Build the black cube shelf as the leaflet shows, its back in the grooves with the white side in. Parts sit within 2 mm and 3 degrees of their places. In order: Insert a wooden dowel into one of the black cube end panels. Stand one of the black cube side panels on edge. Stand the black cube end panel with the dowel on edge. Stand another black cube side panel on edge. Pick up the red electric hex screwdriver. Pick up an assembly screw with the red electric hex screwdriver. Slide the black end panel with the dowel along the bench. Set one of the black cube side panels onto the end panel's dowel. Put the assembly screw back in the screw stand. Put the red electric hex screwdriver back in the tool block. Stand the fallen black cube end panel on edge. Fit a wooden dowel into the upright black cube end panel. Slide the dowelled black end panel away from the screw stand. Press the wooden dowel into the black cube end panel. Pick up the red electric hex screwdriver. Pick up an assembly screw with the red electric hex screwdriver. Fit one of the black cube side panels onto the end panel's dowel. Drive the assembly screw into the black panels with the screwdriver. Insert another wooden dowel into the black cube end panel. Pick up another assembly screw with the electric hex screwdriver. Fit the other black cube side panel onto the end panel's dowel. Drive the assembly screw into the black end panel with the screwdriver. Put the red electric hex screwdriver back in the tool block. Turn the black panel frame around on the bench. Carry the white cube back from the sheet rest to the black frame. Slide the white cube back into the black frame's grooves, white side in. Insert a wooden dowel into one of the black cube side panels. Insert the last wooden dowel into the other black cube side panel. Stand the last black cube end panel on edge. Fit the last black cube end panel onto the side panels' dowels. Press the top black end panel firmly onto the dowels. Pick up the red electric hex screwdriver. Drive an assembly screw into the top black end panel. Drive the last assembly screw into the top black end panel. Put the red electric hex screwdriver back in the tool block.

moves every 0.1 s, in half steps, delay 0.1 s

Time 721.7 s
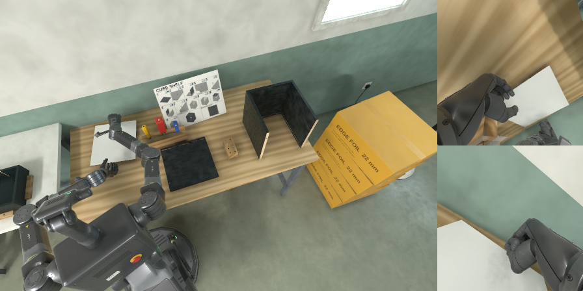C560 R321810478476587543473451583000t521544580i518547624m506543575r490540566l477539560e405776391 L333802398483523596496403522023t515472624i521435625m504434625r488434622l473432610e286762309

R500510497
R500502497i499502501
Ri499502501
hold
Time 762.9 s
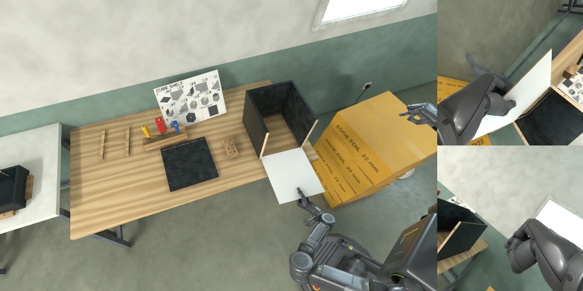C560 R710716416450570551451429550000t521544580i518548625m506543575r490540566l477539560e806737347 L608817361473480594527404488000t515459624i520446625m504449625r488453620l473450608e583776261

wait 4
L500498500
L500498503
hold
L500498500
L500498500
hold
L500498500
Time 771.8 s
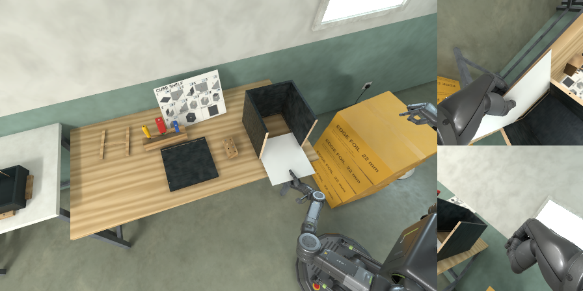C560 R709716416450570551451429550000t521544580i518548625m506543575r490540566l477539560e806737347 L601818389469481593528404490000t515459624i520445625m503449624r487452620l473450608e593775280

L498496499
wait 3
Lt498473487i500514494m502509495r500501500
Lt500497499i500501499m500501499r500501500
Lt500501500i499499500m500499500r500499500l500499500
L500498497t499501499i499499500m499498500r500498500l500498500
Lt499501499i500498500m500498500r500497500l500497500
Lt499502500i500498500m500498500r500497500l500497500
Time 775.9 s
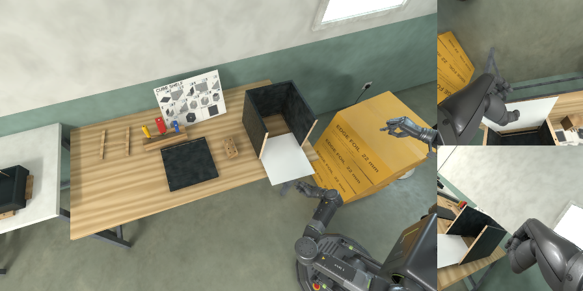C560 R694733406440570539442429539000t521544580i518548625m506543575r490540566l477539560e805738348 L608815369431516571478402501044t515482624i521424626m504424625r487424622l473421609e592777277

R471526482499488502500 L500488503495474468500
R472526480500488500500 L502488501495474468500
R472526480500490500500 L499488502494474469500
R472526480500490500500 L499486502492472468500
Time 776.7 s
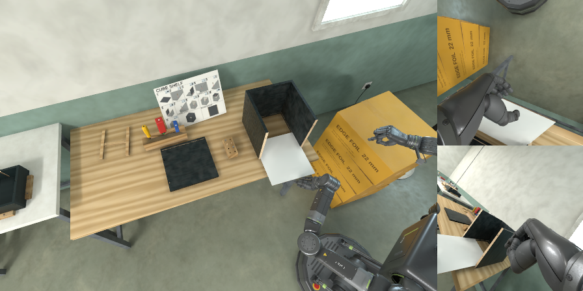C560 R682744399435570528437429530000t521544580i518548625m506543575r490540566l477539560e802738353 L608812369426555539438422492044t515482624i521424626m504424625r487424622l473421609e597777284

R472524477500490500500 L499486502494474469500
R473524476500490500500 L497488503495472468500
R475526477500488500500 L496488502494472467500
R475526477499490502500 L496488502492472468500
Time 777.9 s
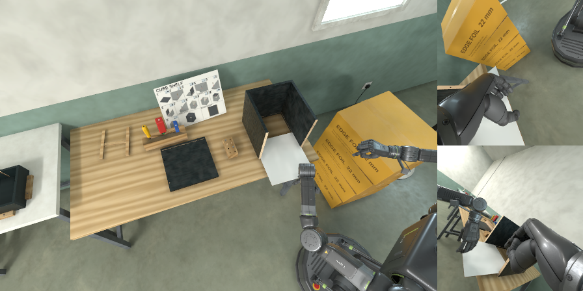C560 R667760386430570513432429517000t521544580i518548625m506543575r490540566l477539560e794743364 L607808369467594497415469457044t515482624i521424626m504424625r487424622l473421609e601774289

R476524473500490500500 L472476487499466476500
R477522474500490500500 L469474485501466480500
R485514480 L474480487502476488500
L489490494501490493500
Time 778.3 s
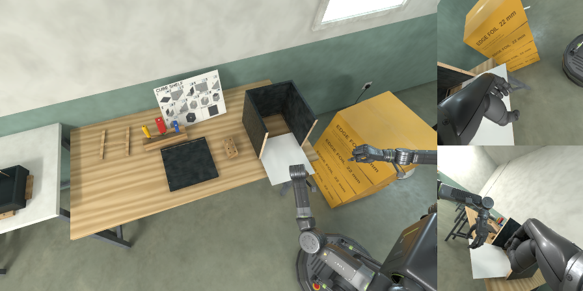C560 R663765382429570508431428513000t521544580i518548625m506543575r490540566l477539560e791745368 L603804368485598491422482439044t515482624i521424626m504424625r487424622l473421609e599774287

hold
hold
hold
hold
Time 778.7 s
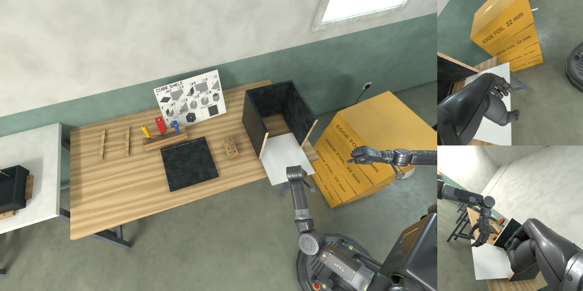C560 R662766381429570507431428512000t521544580i518548625m506543575r490540566l477539560e790745369 L602803367488599491425485436044t515482624i521424626m504424625r487424622l473421609e598774286

R490508487500496500500 L477482487503486497500
R482516478500492500500 L455464476505470494500
R476522473500490500500 L437452470508460491500
R476522473500490500500 L435452469506458489500
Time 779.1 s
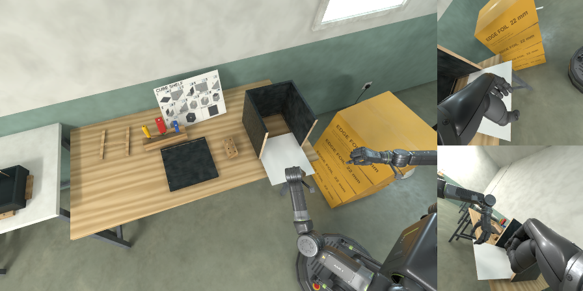C560 R661768379429570505431428510000t521544580i518548625m506543575r490540566l477539560e789745370 L598800366491599491430487429044t515482624i521424626m504424625r487424622l473421609e596775284

R477524471499490502500 L435452469506458489500
R480524471500490503500e475510521 L438450468506458492500
R480524471500492503500 L437450467506460492500
R478522470500490503500 L437450467506460492500
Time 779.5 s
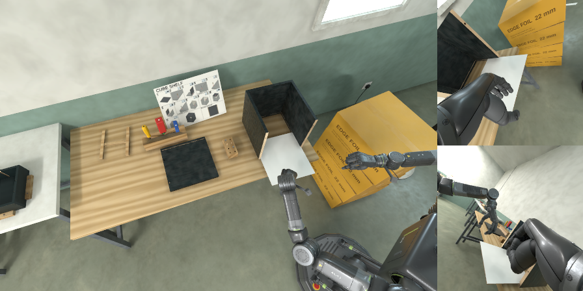C560 R656772374428570500430429506000t521544580i518548625m506543575r490540566l477539560e785747374 L586791360499600494452494413044t515482624i521424626m504424625r487424622l473421609e590775276

R476524466499490502500 L437452467506460492500
R478522470500490500500 L435452469506458492500e473486463
R478520470500490500500 L437450467506458492500
R478520470500490500500 L437450467506458492500
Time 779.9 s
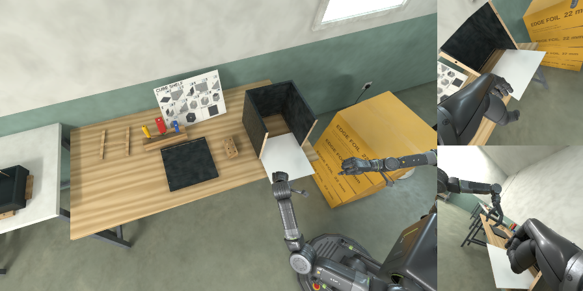C560 R652777368428569495431428502000t521544580i518548625m506543575r490540566l477539560e780750377 L574782354506600499477500403044t515482624i521424626m504424625r487424622l473421609e585773269

R480522468500490500500 L437450467506460492500
R481522469500492500500 L437450467506460492500
R482520468500492500500 L437452467506460492500
R482520468500490500500 L437452467506458492500
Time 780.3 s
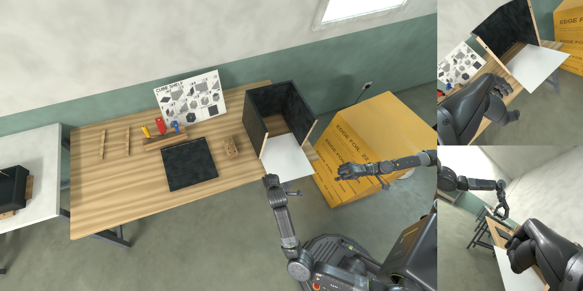C560 R649781363428569491431428498000t521544580i518548625m506543575r490540566l477539560e775755380 L564774349510599505501504400044t515482624i521424626m504424625r487424622l473421609e581770264

R481520467500490500500 L437450467505458494500
R480522468500490500500 L438450468505458494500
R481522469499492502500 L438452468506460492500
R482520468499492502500 L438452468506460492500
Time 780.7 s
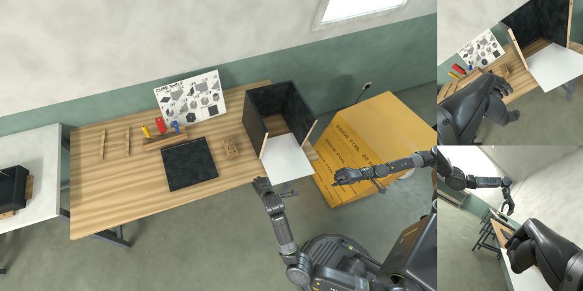C560 R645786357429569486431428494000t521544580i518548625m506543575r490540566l477539560e770759382 L551765344513598512529507405044t515482624i521424626m504424625r487424622l473421609e578766260

R484520466500492500500 L440450467506460492500
R484520466500490500500 L440450467506458492500
R482520468500490500500 L440452467506458492500
R482520468500490500500 L438452468506458492500
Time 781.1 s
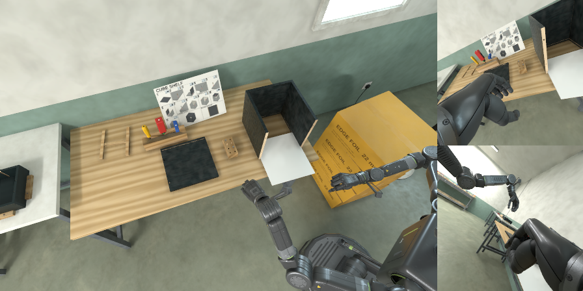C560 R641791350430569481432427490000t521544580i518548625m506543575r490540566l477539560e765764384 L538755337514597520557509418044t515482624i521424626m504424625r487424622l473421609e576761257

R482518468500492500500 L438450468505460494500
R484520466500492500500 L440450467507460495500
R484520466499492502500 L441450468507458495500
R484520466500492500500 L441452468506458492500
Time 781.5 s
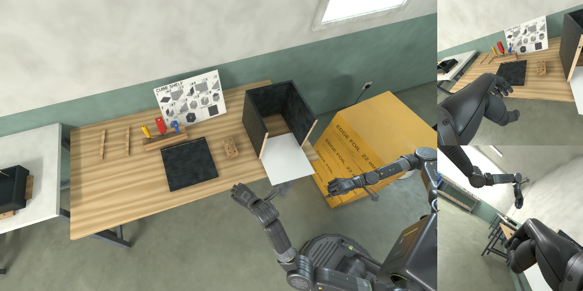C560 R638794345431569477433427487000t521544580i518548625m506543575r490540566l477539560e759768384 L527747333513595527575508435044t515482624i521424626m504424625r487424622l473421609e575753256

R484518466500492500500 L440452469506458492500
R484518466502490501500 L440450469506458492500
R484520466499490502500 L441450468505458494500
R485518467499492502500 L443450469505460494500
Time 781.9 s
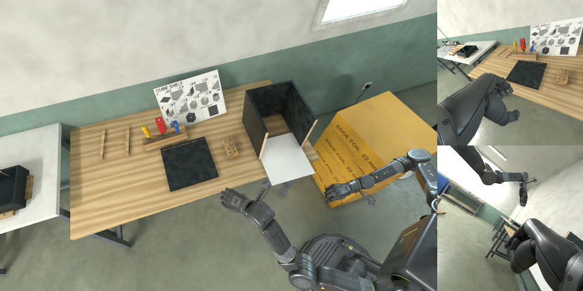C560 R634799337432568473434427482000t521544580i518548625m506543575r490540566l477539560e753773385 L514737326509593535592506462044t515482624i521424626m504424625r487424622l473421609e575744257

R485518465500492500500 L441450471505460494500
R485518467500492500500 L443452472508460493500
R487516474500492500500 L453458475507466495500
R492510481 L467468481503474497500
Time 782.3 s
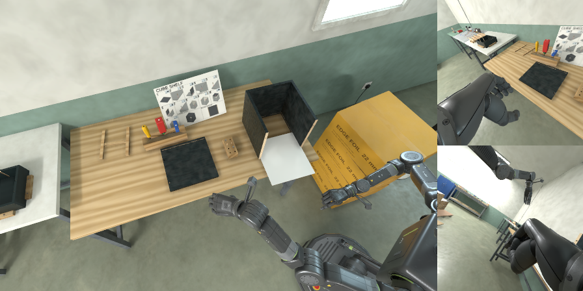C560 R630803331434568469435427479000t521544580i518548625m506543575r490540566l477539560e748778384 L502728321504591541599501488044t515482624i521424626m504424625r487424622l473421609e577729261

R497504487 L483482489501486498500
R499500494
L501498498
hold
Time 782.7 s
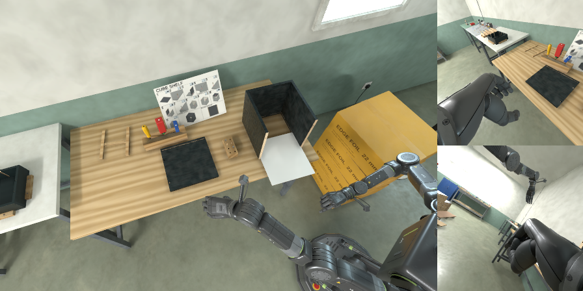C560 R629804329434568467436427478000t521544580i518548625m506543575r490540566l477539560e745780384 L497724318501591542600499499044t515482624i521424626m504424625r487424622l473421609e582717263

hold
hold
L504498498
R504500501
hold
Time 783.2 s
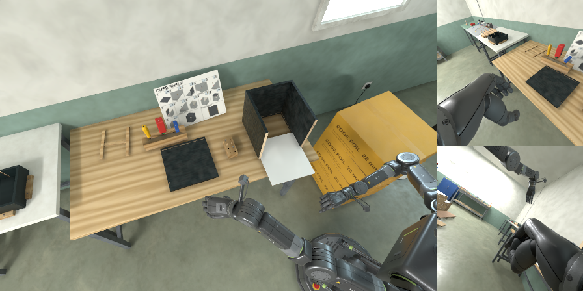C560 R629805328434568467436427478000t521544580i518548625m506543575r490540566l477539560e745780384 L497724318501590543600500499044t515482624i521424626m504424625r487424622l473421609e582717263

hold
hold
B500501499
B501504494
B503510487
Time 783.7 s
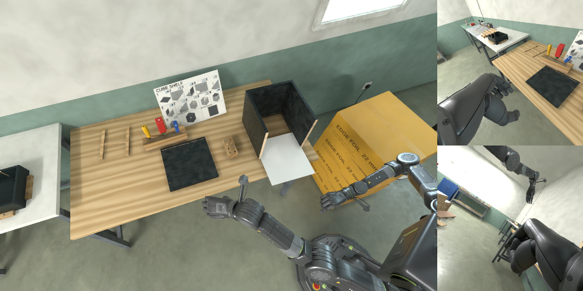C560 R630805329434568467436427478000t521544580i518548625m506543575r490540566l477539560e746780383 L497724318501590543600500499044t515482624i521424626m504424625r487424622l473421609e582718263

B504516479
B506522471
B508528463
B510534455
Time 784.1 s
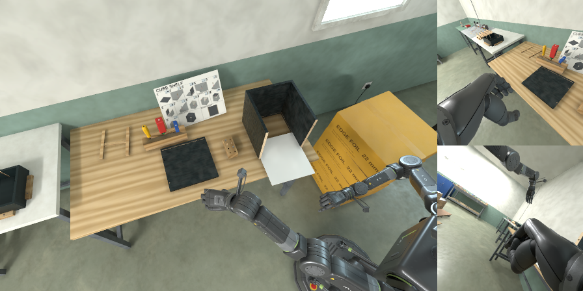C560 R628805330432568471435427481000t521544580i518548625m506543575r490540566l477539560e747780378 L495724327503591542600500494044t515482624i521424626m504424625r487424622l473421609e577718267

B511539448
B512543442
B514547436
B516551431
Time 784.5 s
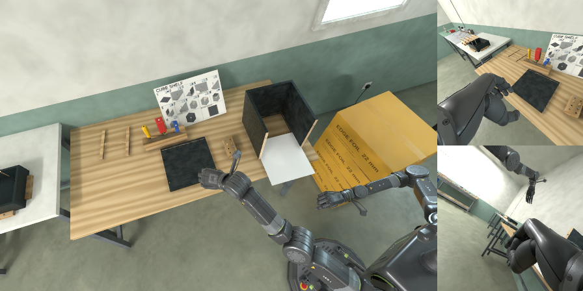C560 R624805332429568481433427491000t521544580i518548625m506543575r490540566l477539560e749780363 L492724349509591542598500479044t515482624i521424626m504424625r487424622l473421609e564718277

B517554426
B518558422
B519560419
B520562416
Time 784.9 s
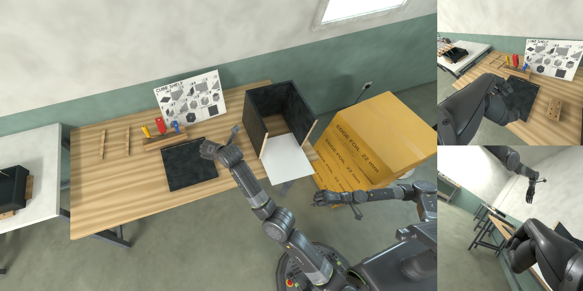C560 R620805337427568496432427505000t521544580i518548625m506543575r490540566l477539560e748780341 L494724381517591539591500460044t515482624i521424626m504424625r487424622l473421609e550717296

B521563414
B521564413
B521565412
B521565412
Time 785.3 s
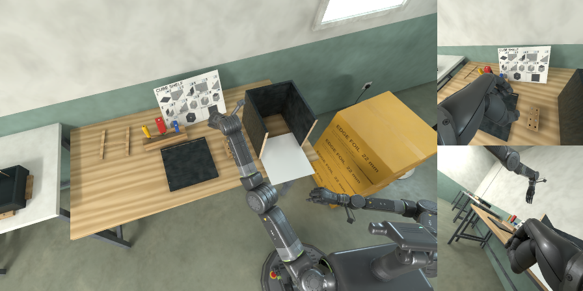C560 R615805344428568514435427522000t521544580i518548625m506543575r490540566l477539560e741780316 L504724417527590533579500438044t515482624i521424626m504424625r487424622l473421609e538717321

B521565412
B520563415
B519561418
B519558420
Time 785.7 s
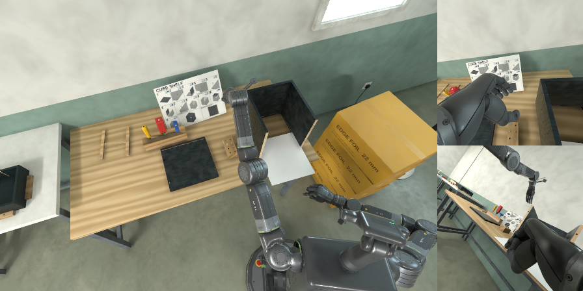C560 R613805351433568530442427535000t521544580i518548625m506543575r490540566l477539560e728780294 L520724446533590527563500423044t515482624i521424626m504424625r487424622l473421609e532717349

B518556424
B516553428
B515549434
B513544440
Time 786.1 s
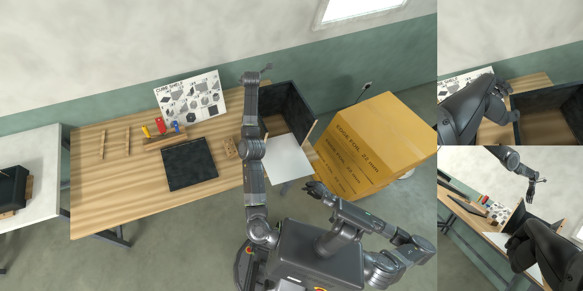C560 R612805359442568545452427549000t521544580i518548625m506543575r490540566l477539560e712780277 L546724475539591518542500409044t515482624i521424626m504424625r487424622l473421609e533717374

B512539447
B510535453
B508530460
B506524469
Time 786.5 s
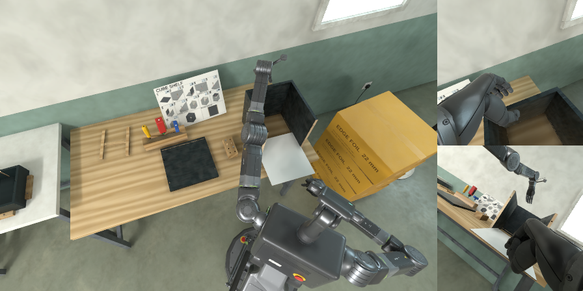C560 R613805364450568554460427556000t521544580i518548625m506543575r490540566l477539560e698780268 L566724489541591511527500404044t515482624i521424626m504424625r487424622l473421609e537717392

B505518477
B503512484
B501506492
hold
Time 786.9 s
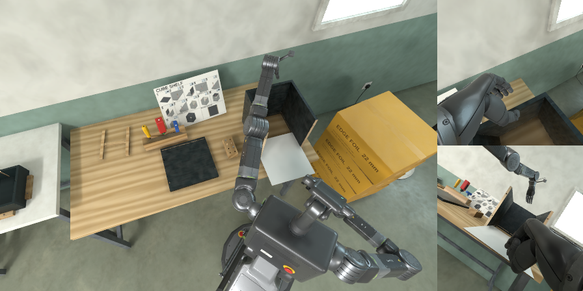C560 R613805367454568557465427558000t521544580i518548625m506543575r490540566l477539560e691780264 L576724495542590508520500402044t515482624i521424626m504424625r487424621l473421609e540718400

hold
hold
hold
hold
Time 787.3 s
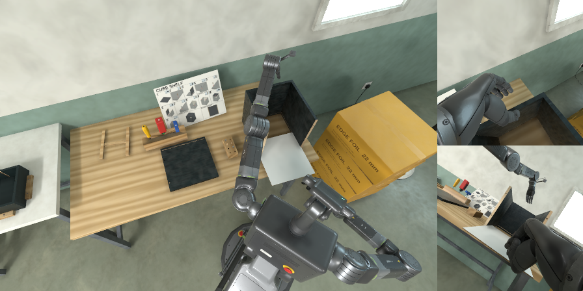C560 R614805367455568558465427558000t521544580i518548625m506543575r490540566l477539560e691780264 L576724494542591508520500402044t515482624i521424626m504424625r487424622l473421609e540718400

hold
hold
R496510499 L494510495
R492524501 L487524497500498500500
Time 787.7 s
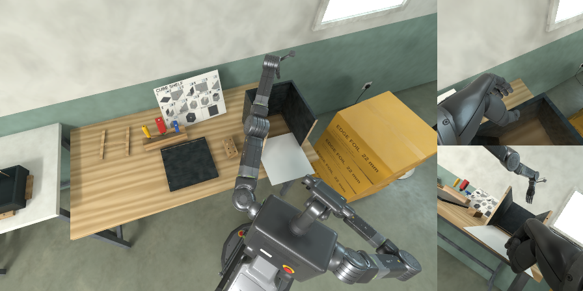C560 R614805367455568558465427558000t521544580i518548625m506543575r490540566l477539560e691780264 L576724495542590508520500402044t515482624i521424626m504424625r487424622l473421609e540718400

R485544503500498500500 L478546498
R482550503 L477550500500498500500
R483548502500498500500 L478548498
R489536501 L483532496500498500500
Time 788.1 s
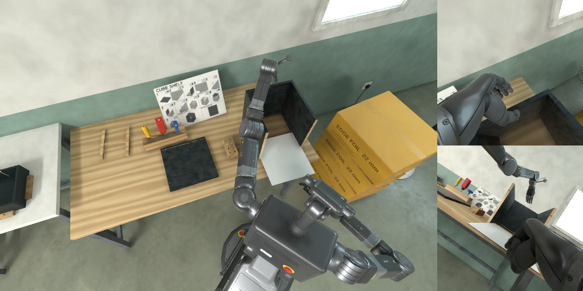C560 R612811367454568557464427558000t521544580i518548625m506543575r490540566l477539560e687787264 L574730495542591509521500402044t515482624i521424626m504424625r487424621l473421609e534731404

R493518499 L491516495
hold
hold
R501498498
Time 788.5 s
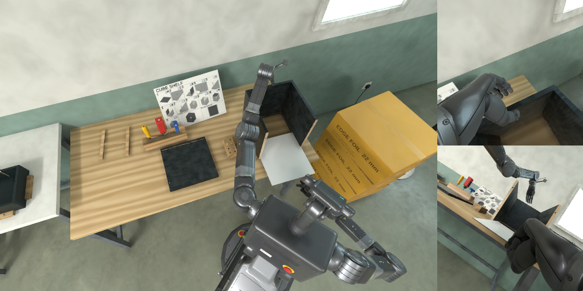C560 R610817368454568557464427558000t521544580i518548625m506543575r490540566l477539560e684792263 L571736495541591509522500402044t515482624i521424626m504424625r487424621l473421609e531737406

hold
hold
hold
L502496494
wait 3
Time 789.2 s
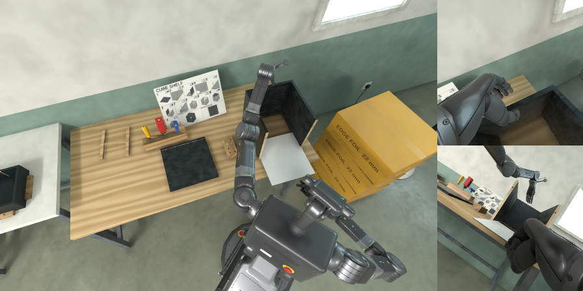C560 R610817368454568557464427558000t521544580i518548625m506543575r490540566l477539560e684792263 L571736495541591509522500402044t515482624i521424626m504424625r487424622l473421609e531737406

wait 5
L500510497i500501500m500501500r500501500l500501500
L498528499503500500500
L497548500
L497558500t500499500
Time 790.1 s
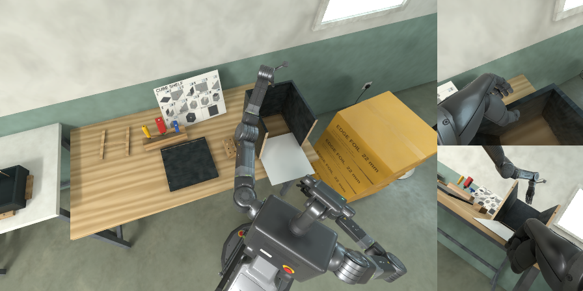C560 R610817368454568557464427558000t521544580i518548625m506543575r490540566l477539560e684792263 L571738495541591509522500402043t515482624i521424626m504424625r487424622l473422609e531739406

L497560500
L498556499
L500544497
L501532496
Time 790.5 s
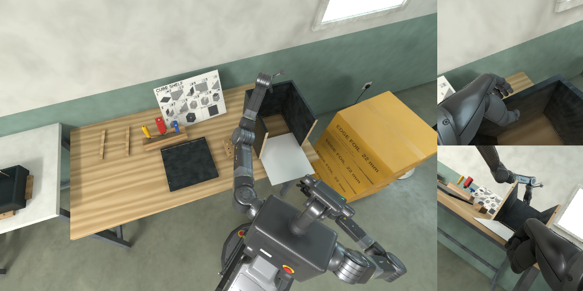C560 R610817368454568557464427558000t521544580i518548625m506543575r490540566l477539560e684792263 L571750495541590510522501402042t515481624i521425626m504425625r487424622l473422609e527750406

L500516497
L500506497
hold
hold
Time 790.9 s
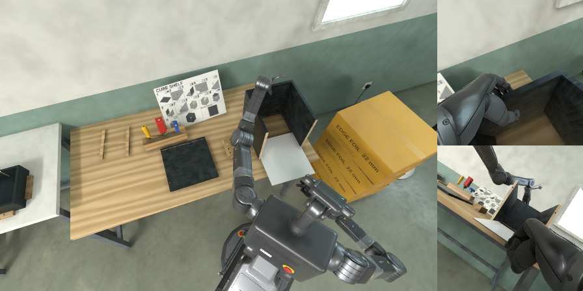C560 R610817368454568557464427558000t521544580i518548625m506543575r490540566l477539560e684792263 L571755495541590510522501402042t515481624i521425626m504425625r487424622l473422609e526753406

hold
Lt500495500i500505500m500504500r500505500l500505500
hold
Li500506500m500505500r500505500l500505500
Lt500496500i500506500m500504500r500505500l500505500
Lt500496500i500506500m500504500r500505500l500505500
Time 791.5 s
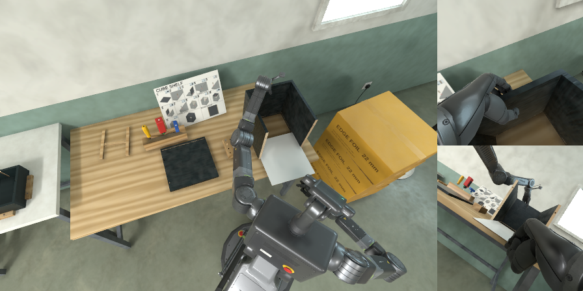C560 R610817368454568557464427558000t521544580i518548625m506543575r490540566l477539560e684792263 L571755495541590510522501402033t515477624i521430626m504429625r487429621l473427609e526753406

Lt500496500i500506500m500504500r500505500l500505500
Lt500496500i500506500m500504500r500505500l500505500
Lt500496500i500506500m500504500r500505500l500505500
Lt500496500i500506500m500505500r500505500l500505500
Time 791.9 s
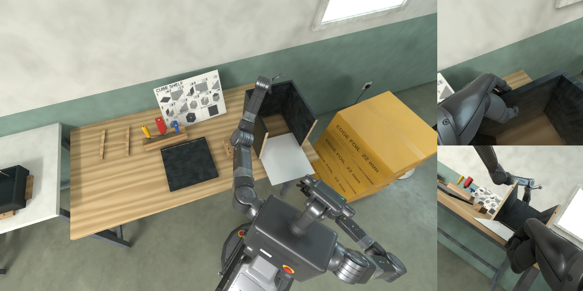C560 R610817368454568557464427558000t521544580i518548625m506543575r490540566l477539560e684792263 L571755495541590510522501402023t515473624i521437626m504433625r487435622l473432609e526753406

Lt500496500i500501499m500505500r500505500l500505500
Lt500496500i500500499m500505500r500505500l500505500
Lt500495500m500505500r500505500l500505500
Lt500497500m501500500r501500500l500505500
